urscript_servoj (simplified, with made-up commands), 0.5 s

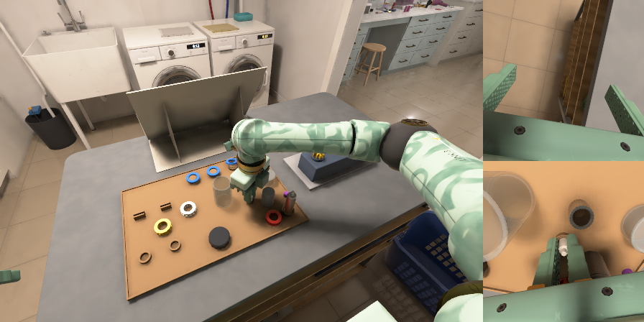R joints 77 44 -82 101 105 -103 61, 485 -211 32, 0 0 -100, 48 -88 0, 11. L joints 28 67 -26 122 80 -92 67, 476 363 80, 42 0 -91, 0 -100 0, 110. Torso joints 286. Base. Head -25 44. Camera 162 -35 525, 65 -30 -70, -42 -91 0
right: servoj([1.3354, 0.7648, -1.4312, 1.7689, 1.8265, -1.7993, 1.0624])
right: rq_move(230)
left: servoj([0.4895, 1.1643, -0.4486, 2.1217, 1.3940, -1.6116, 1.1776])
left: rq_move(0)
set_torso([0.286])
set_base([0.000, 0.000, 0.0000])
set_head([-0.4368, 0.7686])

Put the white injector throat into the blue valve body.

right: servoj([1.4722, 0.8837, -1.4088, 1.8278, 2.0239, -1.9114, 1.0830])
right: rq_move(240)
left: servoj([0.4910, 1.1633, -0.4496, 2.1231, 1.3940, -1.6145, 1.1801])
set_base([0.000, 0.000, -0.0002])
